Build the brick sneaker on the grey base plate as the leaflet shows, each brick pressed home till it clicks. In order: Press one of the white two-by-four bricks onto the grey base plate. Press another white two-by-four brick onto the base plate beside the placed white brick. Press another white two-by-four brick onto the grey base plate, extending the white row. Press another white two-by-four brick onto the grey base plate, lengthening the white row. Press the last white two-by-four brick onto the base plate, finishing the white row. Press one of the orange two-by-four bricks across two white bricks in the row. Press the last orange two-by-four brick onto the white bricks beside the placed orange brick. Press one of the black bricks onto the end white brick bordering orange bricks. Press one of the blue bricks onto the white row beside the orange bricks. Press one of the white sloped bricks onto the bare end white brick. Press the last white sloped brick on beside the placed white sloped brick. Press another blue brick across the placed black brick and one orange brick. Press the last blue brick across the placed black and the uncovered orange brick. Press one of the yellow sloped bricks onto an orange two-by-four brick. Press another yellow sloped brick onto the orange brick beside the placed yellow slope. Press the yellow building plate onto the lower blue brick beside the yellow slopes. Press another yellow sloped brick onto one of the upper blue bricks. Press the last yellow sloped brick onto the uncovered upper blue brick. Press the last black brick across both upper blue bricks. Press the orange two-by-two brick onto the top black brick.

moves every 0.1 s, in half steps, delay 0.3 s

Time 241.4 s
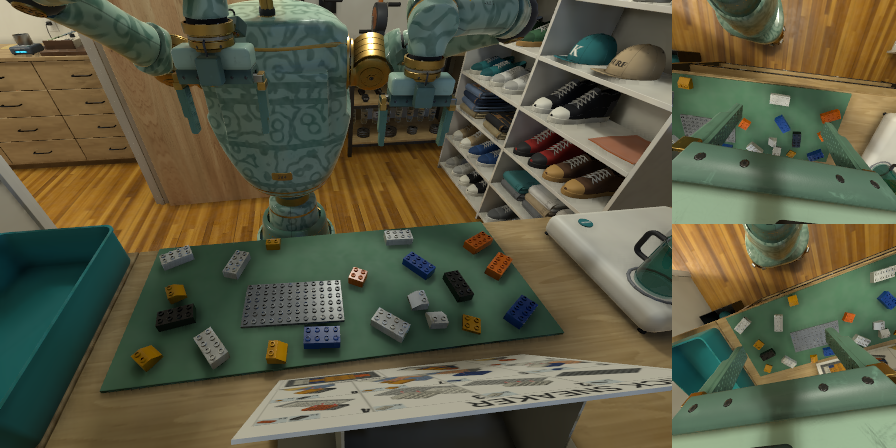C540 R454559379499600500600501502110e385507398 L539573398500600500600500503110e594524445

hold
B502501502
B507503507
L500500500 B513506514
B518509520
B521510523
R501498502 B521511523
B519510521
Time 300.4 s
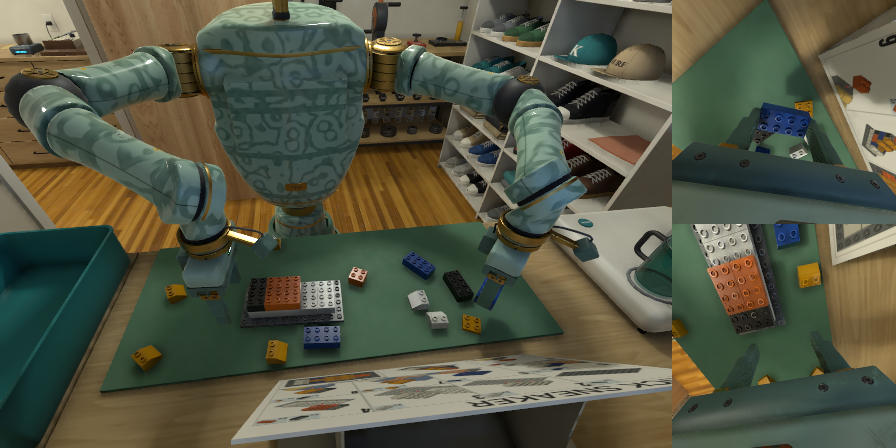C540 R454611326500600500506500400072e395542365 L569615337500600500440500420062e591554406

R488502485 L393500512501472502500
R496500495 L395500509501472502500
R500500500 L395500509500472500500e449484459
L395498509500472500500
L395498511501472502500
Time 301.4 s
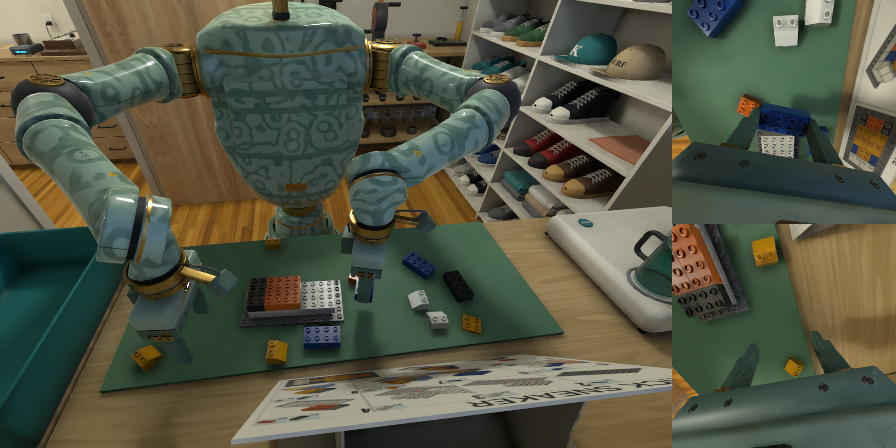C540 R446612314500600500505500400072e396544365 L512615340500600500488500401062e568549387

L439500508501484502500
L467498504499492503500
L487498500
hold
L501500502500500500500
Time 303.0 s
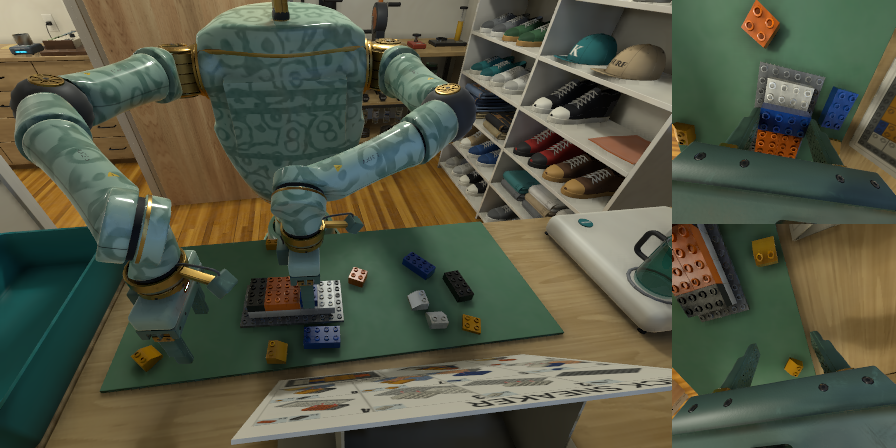C540 R446612314500600500505500400072e396544365 L489621340501600500507500400062e547551380

L499502498
L499514498
L500526500
L500528500
L501520502
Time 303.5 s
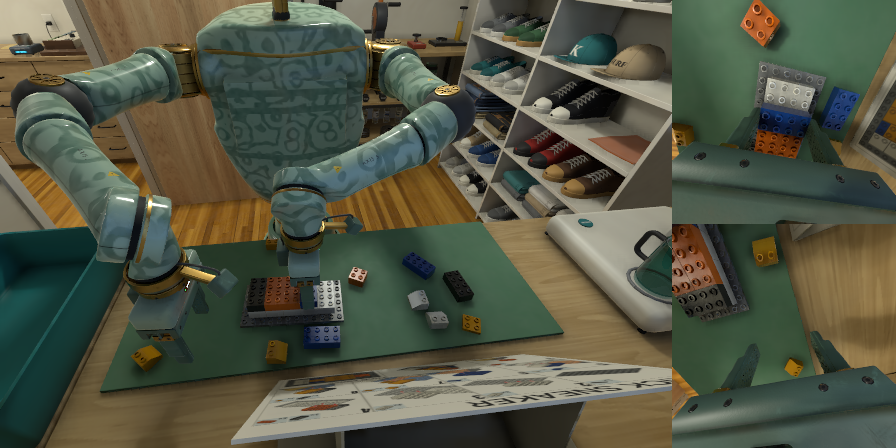C540 R446612314500600500505500400072e396544365 L489621341501600500507500400062e547551380

L501510502
L501500502
L501498502
hold
hold
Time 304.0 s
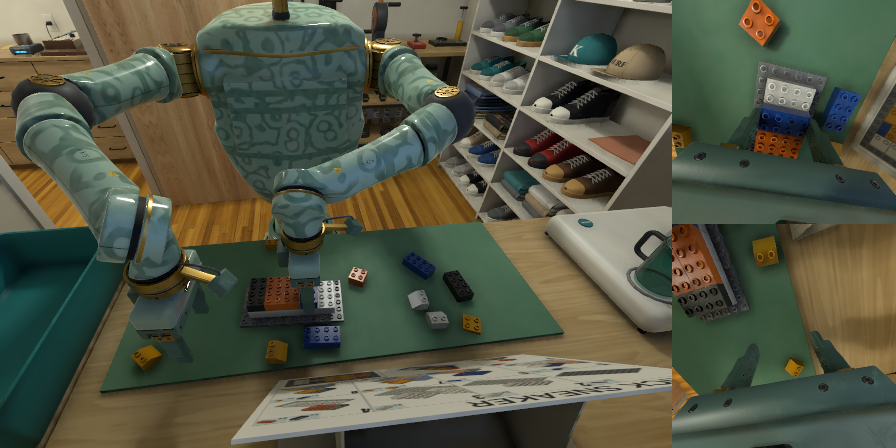C540 R446612314500600500505500400072e396544365 L489622341501600499508499400062e547552380

hold
L500498500500500500510
L500498500500500500509
hold
hold
L501498502
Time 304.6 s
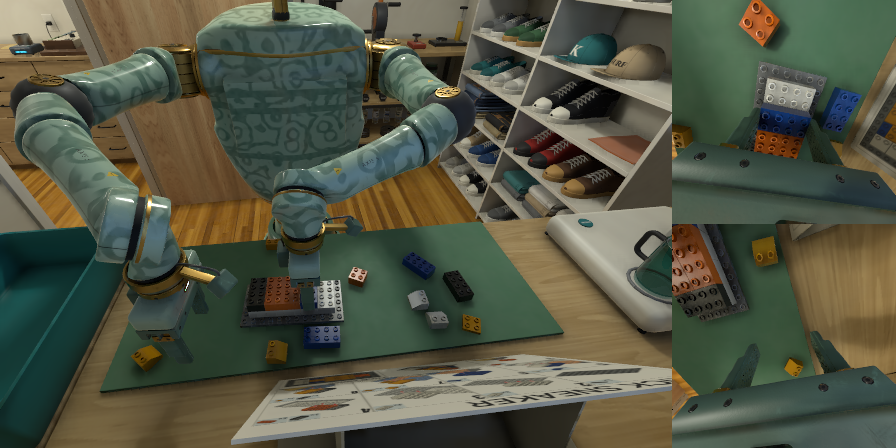C540 R446612314500600500505500400072e396544365 L489622341501600500507500400072e547552380

L501486502
L503472501500496500500
L513452500500490500500
L526438497500482500500
L540452494500470500500
L548478493502464499500
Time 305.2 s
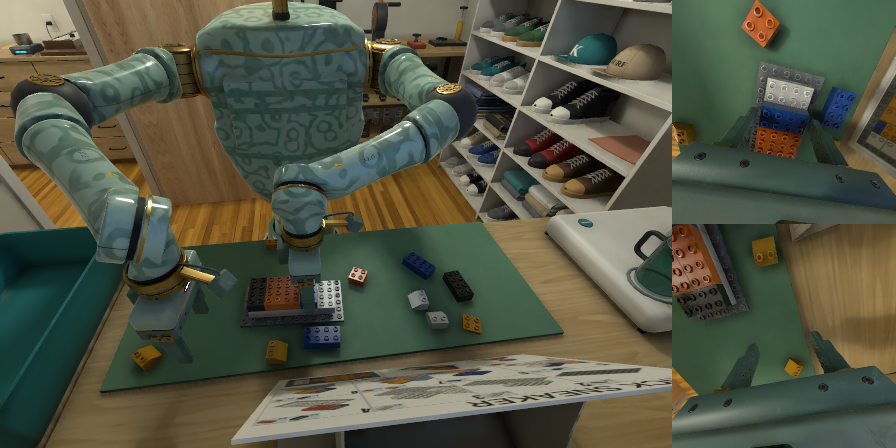C540 R446612314500600500505500400072e396544365 L489619341501600500509500400071e548550380

L552492491502462499500
L552498489500462500500e532484512
L552500491500460500500
L552500491500460500500
L552498491500462500500
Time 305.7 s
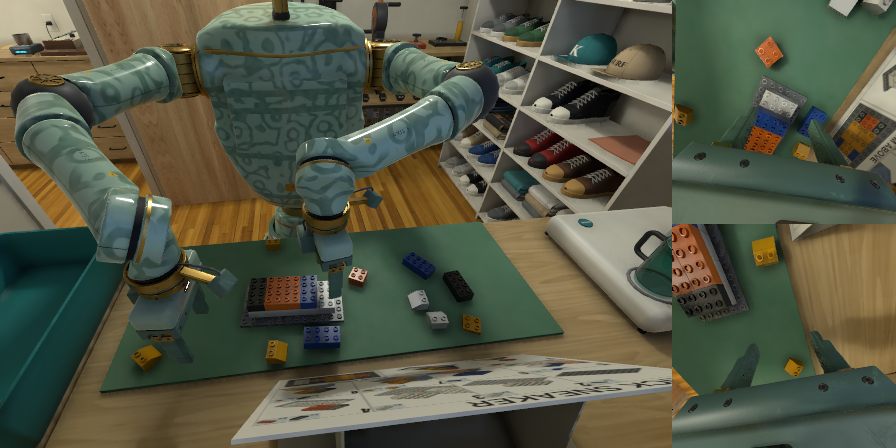C540 R446612314500600500505500400072e396544365 L499610339501600500535500406071e556542382

L552498491500462500500
L552498491500462500500
L552500491500460500500
L552502491500460500500
L552504491500462500500
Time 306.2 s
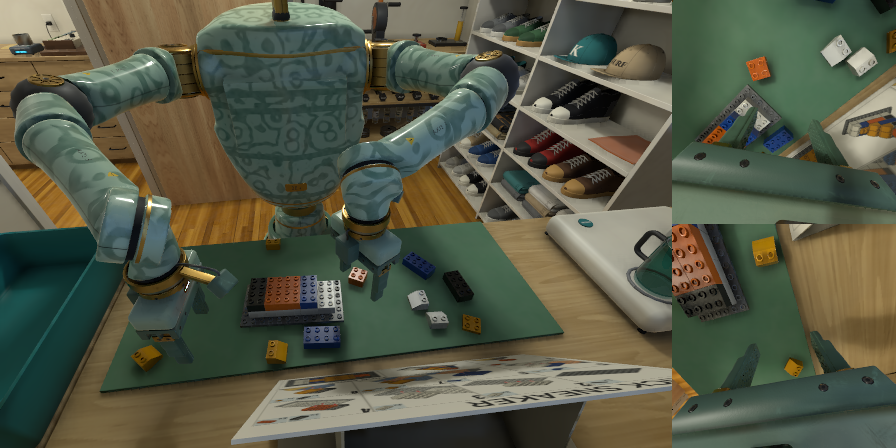C540 R446612314500600500505500400072e396544365 L514610337500600500566500425071e564540386

L552510491500462500500
L552516489500462500500
L552524489500460500500
L552528491499460498500
L550528492499462498500
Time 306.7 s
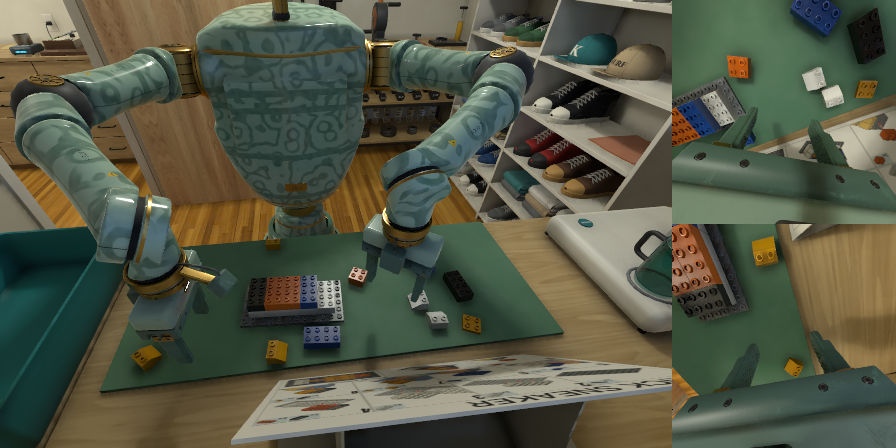C540 R446612314500600500505500400072e396544365 L528611334500600500588500453071e571539390

L550528492500462500500
L550524492500464500500
L544516492500468500500
L532508494498476501500
L518504497498486501500
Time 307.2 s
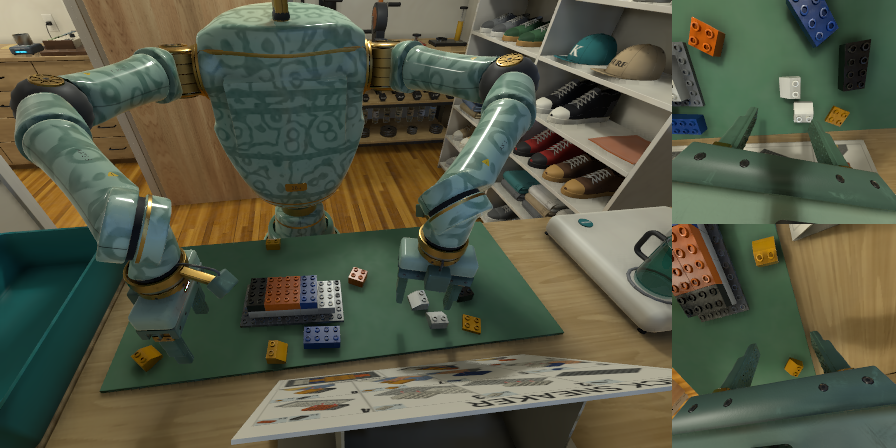C540 R446612314500600500505500400072e396544365 L542618332500600501599500488071e576543392

hold
hold
hold
L498506501499500498474
L498516501e491502493
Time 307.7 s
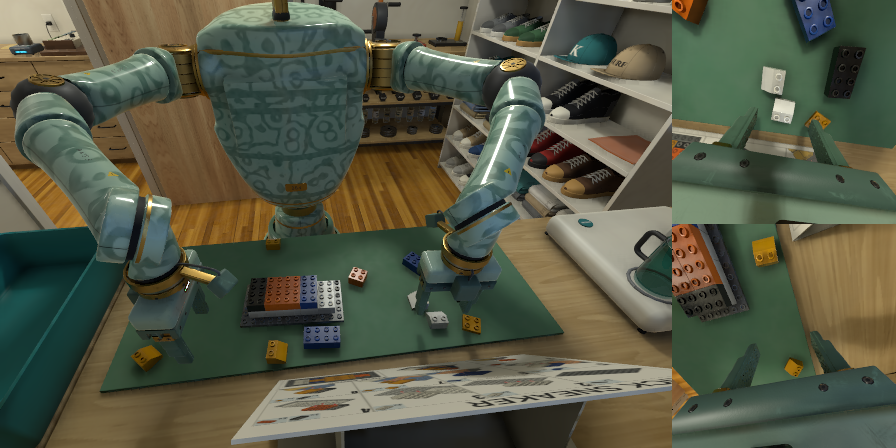C540 R446612314500600500505500400072e396544365 L549621331499600500600501507071e578544394

L498526501
L497528499
L500524500
L500514500500500500500
L499506503
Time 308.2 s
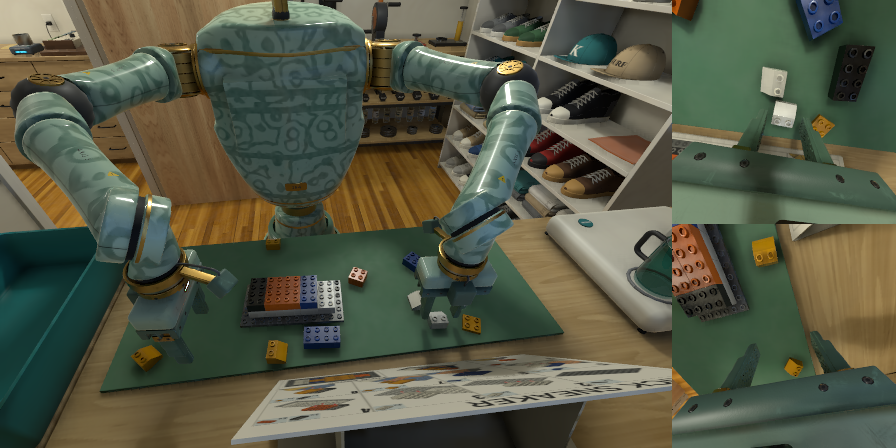C540 R446612314500600500505500400072e396544365 L549625331500600500600500507045e577545393

hold
hold
hold
L500498500500500500460
L500498500500500500460
L499498503500500500467
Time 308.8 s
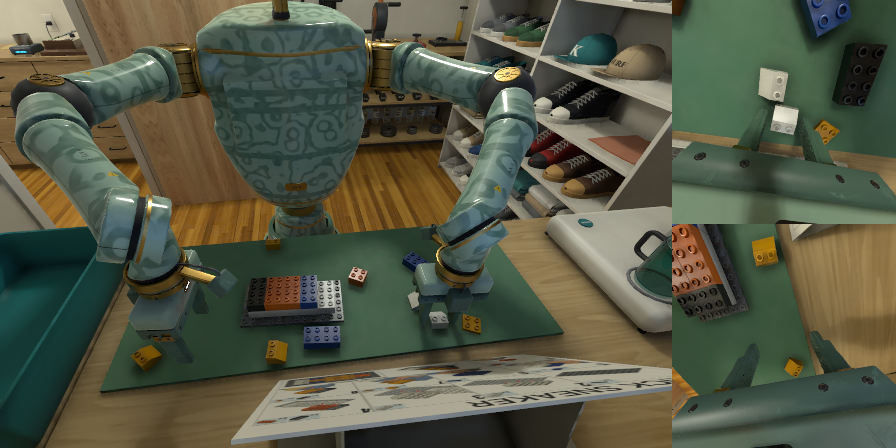C540 R446612314500600500505500400072e396544365 L549628331500600500600500507045e576547393

hold
L498492501500502500500
L496482501500506500500
L486462503500512500500
L472438506500522500500
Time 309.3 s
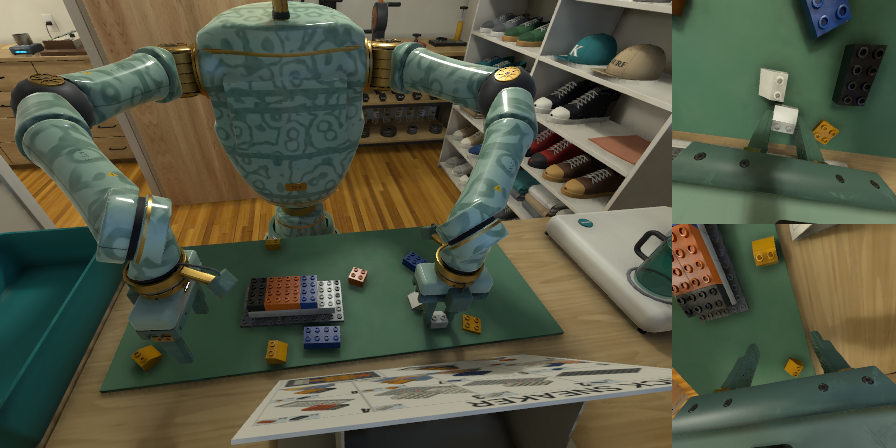C540 R446612314500600500505500400072e396544365 L549628331500600500600500507030e576547393

L464430507500532500500
L460442508500536500500
L459464509500538500500
L456484508502538499500
L456496508502536499500
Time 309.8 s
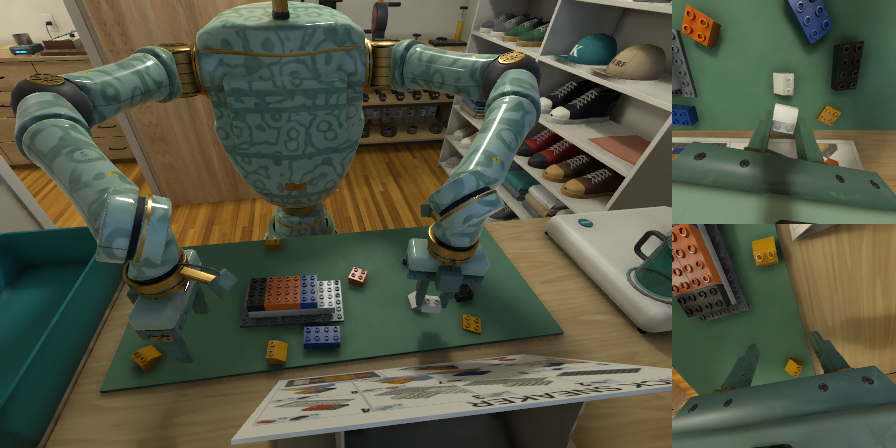C540 R446612314500600500505500400072e396544365 L543615331500600500599500487030e576541393

L456498508500536500500
L458498507499538503500
L459500509501538502500e481500488
L459500509500538500500
L456498508500536500500
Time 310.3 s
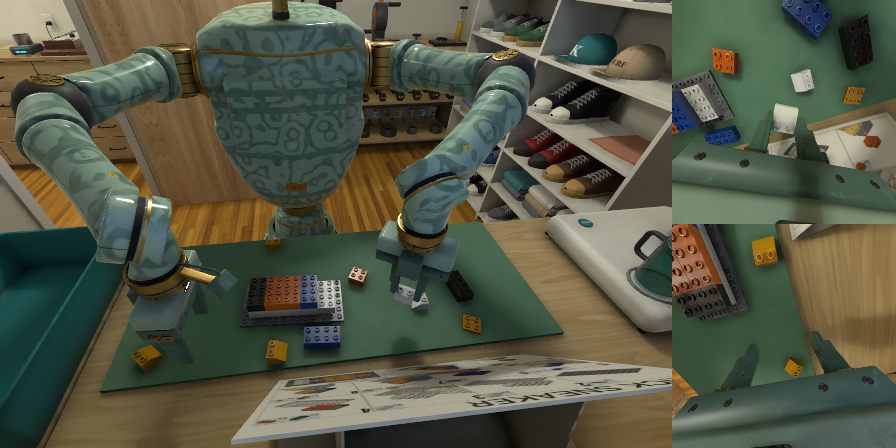C540 R446612314500600500505500400072e396544365 L531612333500600500589500454030e572540390

L456498508500536500500
L457502510500536500500
L458504507498538501500
L458504507498538501500
L458504507500536500500
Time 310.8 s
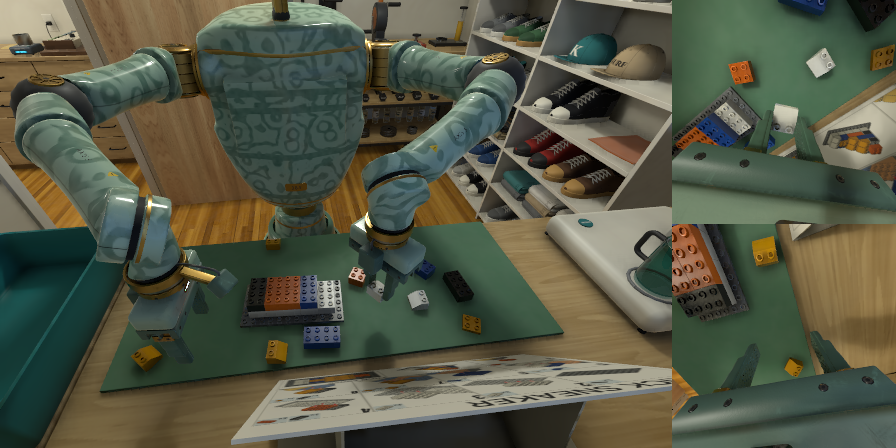C540 R446612314500600500505500400072e396544365 L519612334500600500568500427030e567541387

L457508510500536500500
L456508508500538500500
L458508507500538500500
L458506507500536500500
L462504508498534501500
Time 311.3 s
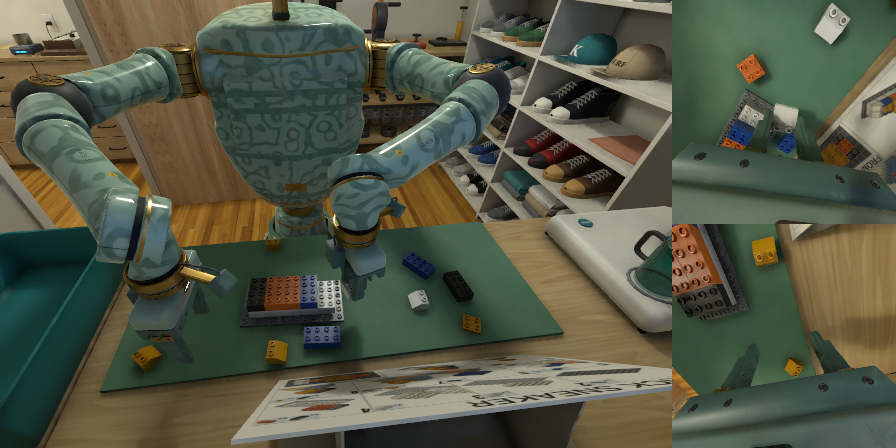C540 R446612314500600500505500400072e396544365 L508614336500600500539500408030e561544384

L470504507498526501500
L481502505501516502500
L490498502501508502500
L496498501
hold
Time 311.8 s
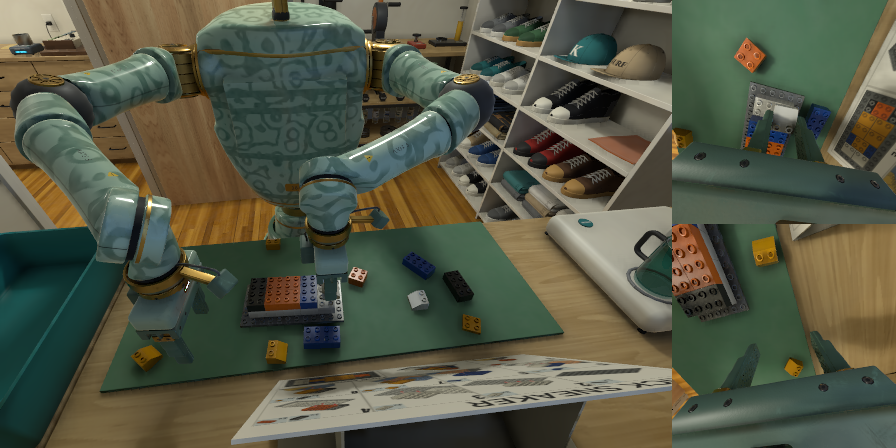C540 R446612314500600500505500400072e396544365 L498615337500600500510500401030e554547382

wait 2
L500506500499500498500
L498514501497500499500
L498520501497500499500
L498520501
L498516501
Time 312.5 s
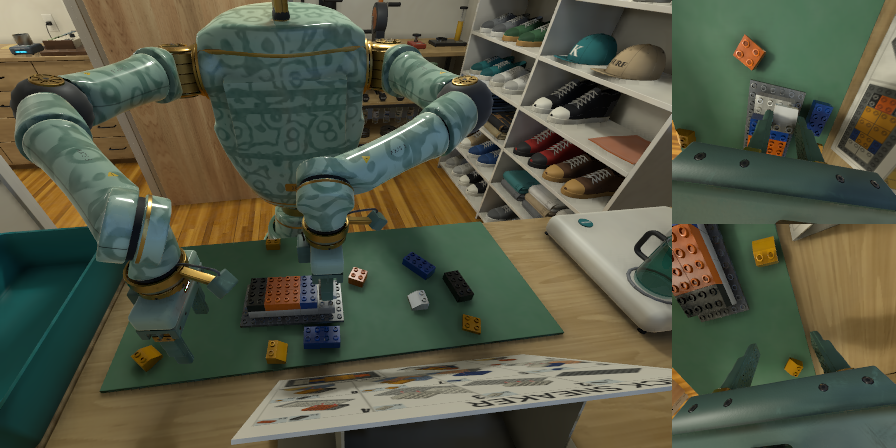C540 R446612314500600500505500400072e396544365 L497616337500600500508500400030e553548381

L500512500
L499506503
L495502504
L496500501
L501502497
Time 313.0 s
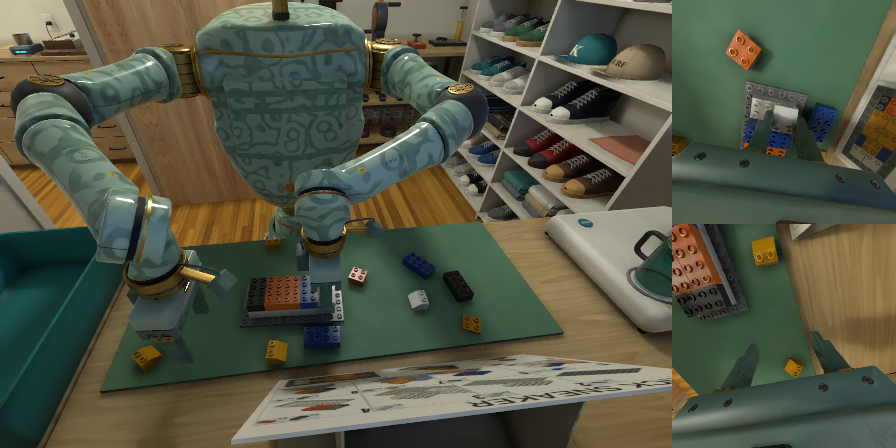C540 R446612314500600500505500400072e396544365 L497621337501600499508499400030e553551381

L501508497
L501516502
L501516502
hold
L501506502
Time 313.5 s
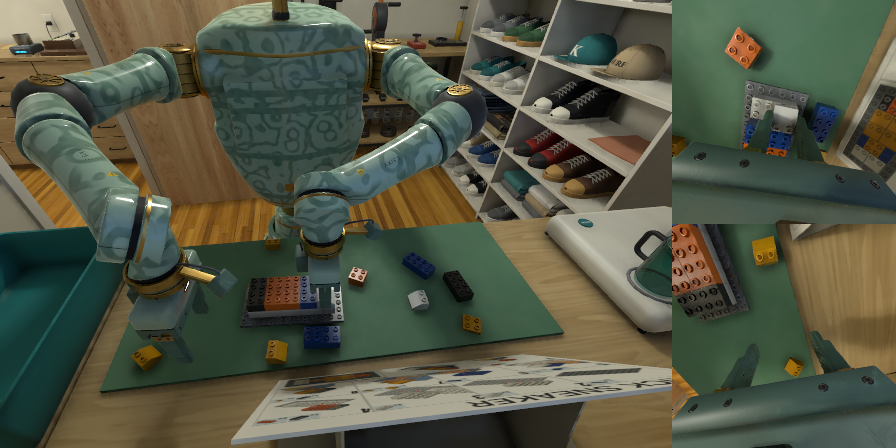C540 R446612314500600500505500400072e396544365 L497621337501600499508499400030e552551381

L501500502
L501498502
hold
hold
hold
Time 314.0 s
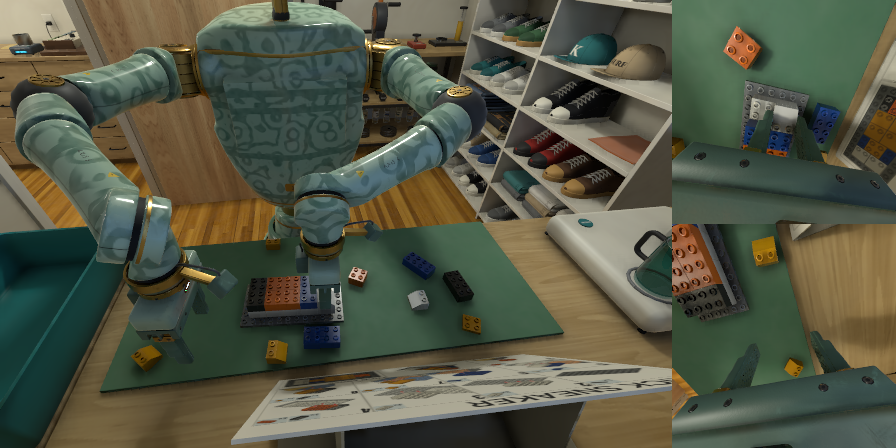C540 R446612314500600500505500400072e396544365 L497622337501600499508499400030e552552381

L501498502500500500514
hold
hold
hold
L500498500
L500488500
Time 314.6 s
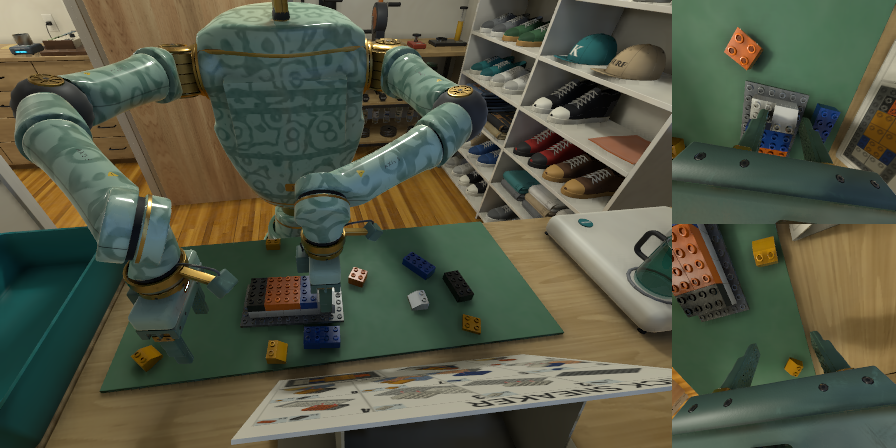C540 R446612314500600500505500400072e396544365 L497622337501600499508499400044e553552381

L503478501500502500500
L510470503500510500500
L520470503500518500500
L531480503500528500500
L537492503500534500500
L539498502500538500500
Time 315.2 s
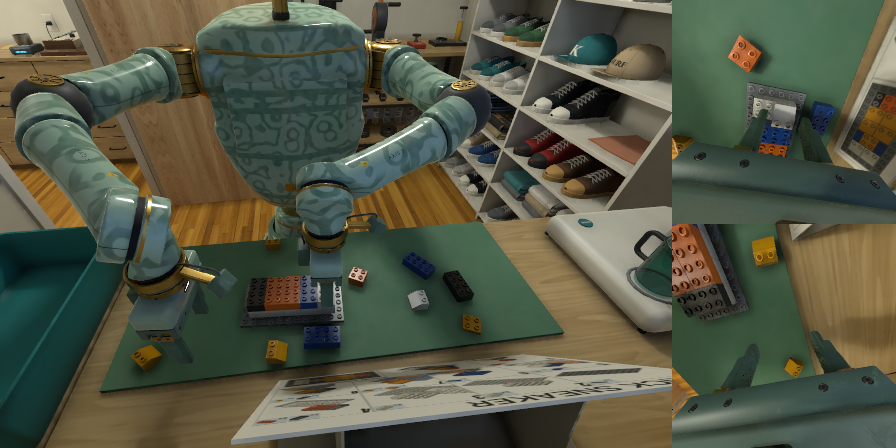C540 R446612314500600500505500400072e396544365 L498617337501600499503499400044e554550381

L542500504502538499500e533502513
L542500504502538499500
L542498504500538500500
L542498504500538500500
L542500504500538500500
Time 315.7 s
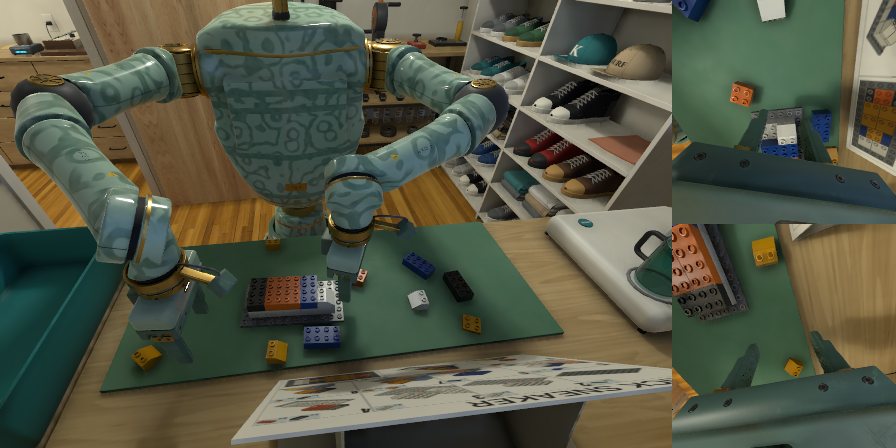C540 R446612314500600500505500400072e396544365 L508615338500600499471499404044e562550384

L540500504500538500500
L540498504500538500500
L542500504500538500500
L541502502500538500500
L542504504500538500500
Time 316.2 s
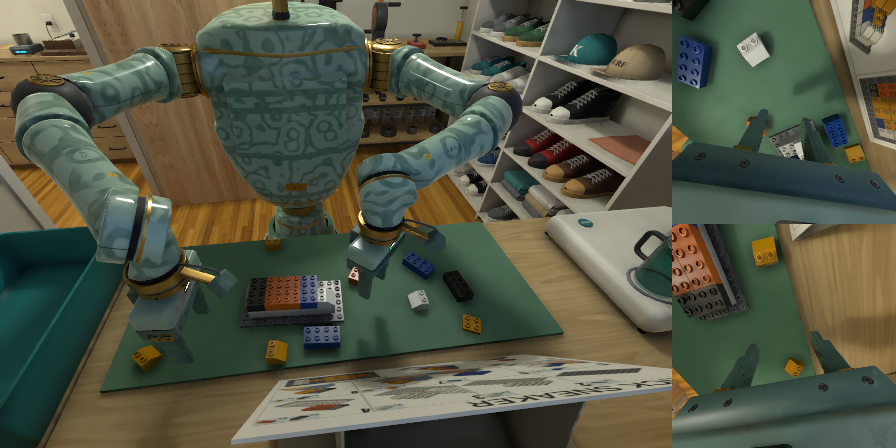C540 R446612314500600500505500400072e396544365 L520615339500600499439499421044e571552389

L540508504500538500500
L542510504499538498500
L541512502499538498500
L542514504500538500500
L540514504500536500500
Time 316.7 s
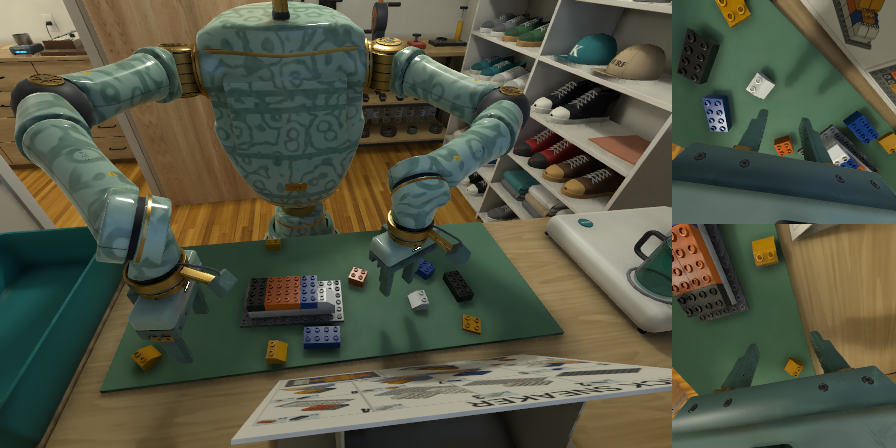C540 R446612314500600500505500400072e396544365 L531617340500600500415500447044e578556394

L537510503500536500500
L535508502500532500500
L526504501500522500500
L513502501499514498500
L505500502
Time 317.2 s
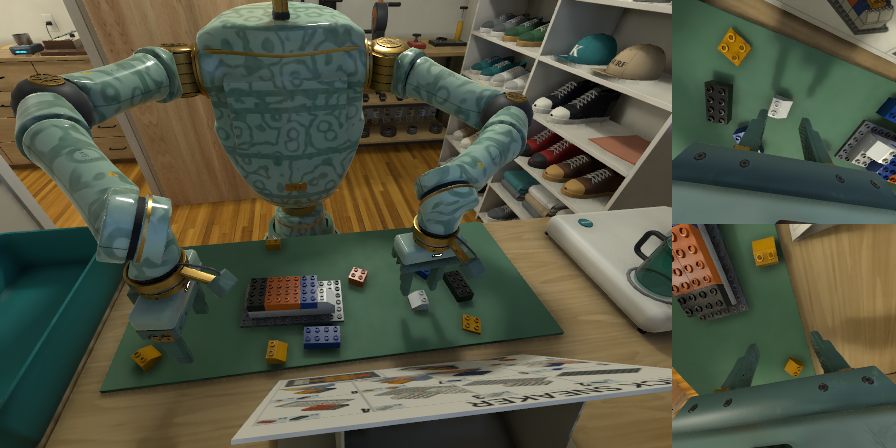C540 R446612314500600500505500400072e396544365 L542620341500600500402500479044e583560399

hold
hold
L500504500500500500475
L498510501
L498514501
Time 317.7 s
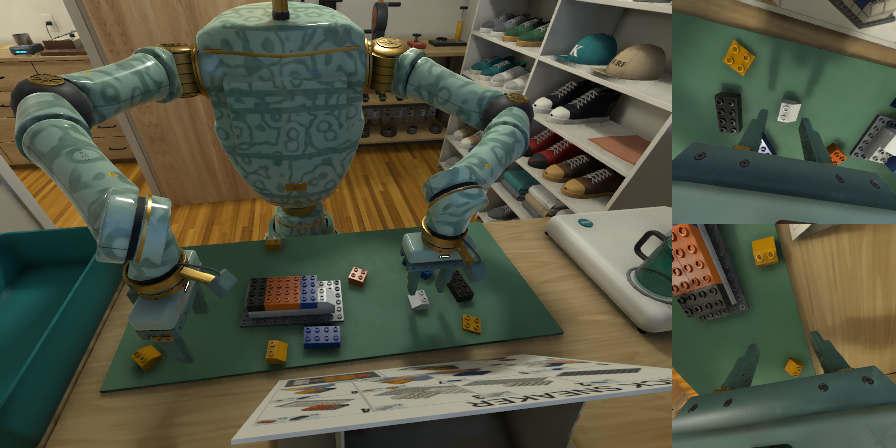C540 R446612314500600500505500400072e396544365 L544621341501600500401501487044e585561401

L500516500
L500514500
L499510503
hold
L500500500
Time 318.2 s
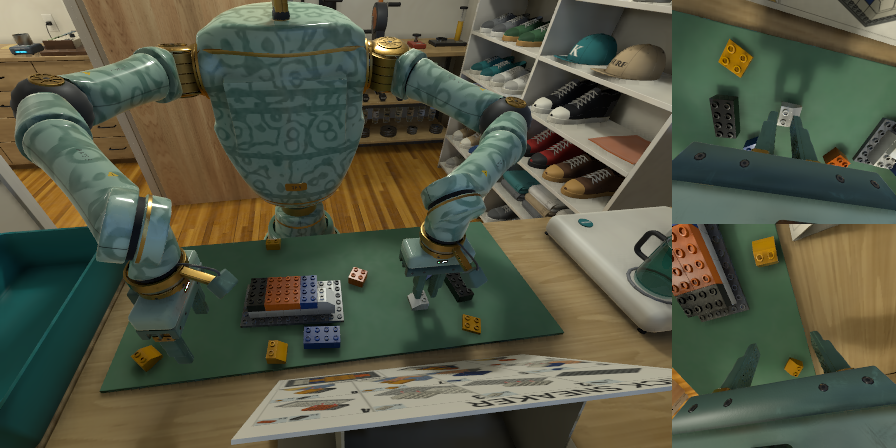C540 R446612314500600500505500400072e396544365 L544624341501600500401501488019e585562401

hold
hold
L501498502500500500481
hold
hold
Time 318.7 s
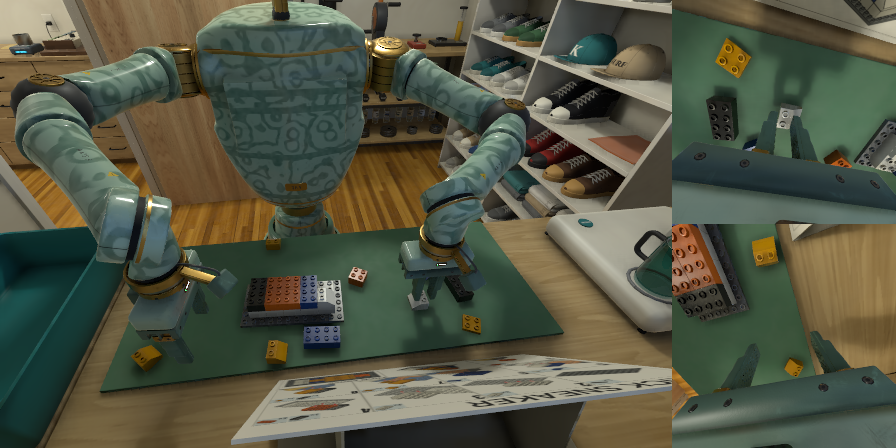C540 R446612314500600500505500400072e396544365 L544625341501600500401501487019e584563401

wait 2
L498488501500498500500
L494472502500492500500
L489446504500480500500
L484428504500470500500
L480438503500464500500
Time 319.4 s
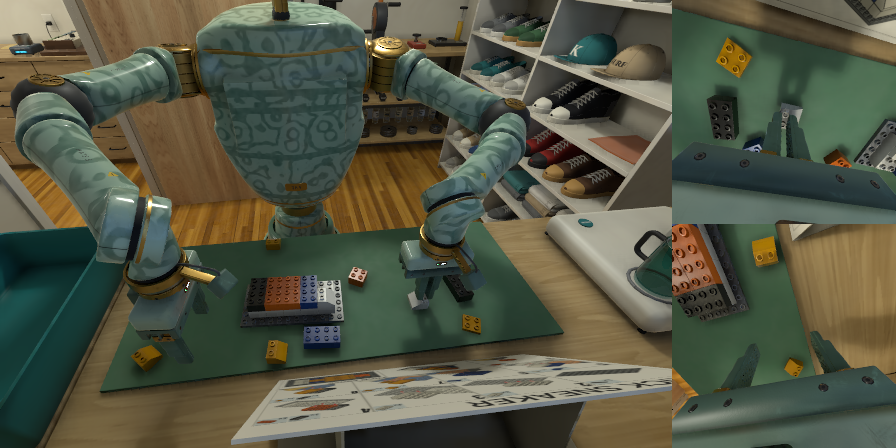C540 R446612314500600500505500400072e396544365 L544625341501600500401501487008e585563401

L478462504502462499500
L478482504503462501500
L478494504501462502500
L478500504500460500500
L480500503500460500500e490484491
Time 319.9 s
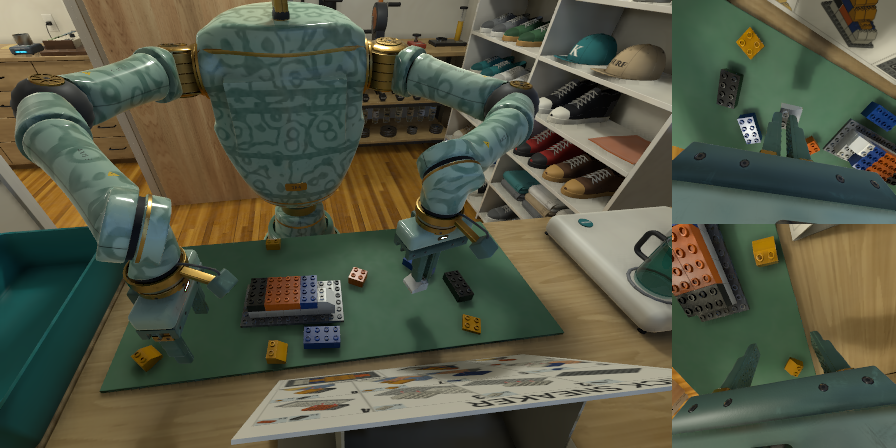C540 R446612314500600500505500400072e396544365 L540611342501600500408501461008e584554399

L480500503500462500500
L478498504500462500500
L478498504500462500500
L479500506500462500500
L478498504500460500500
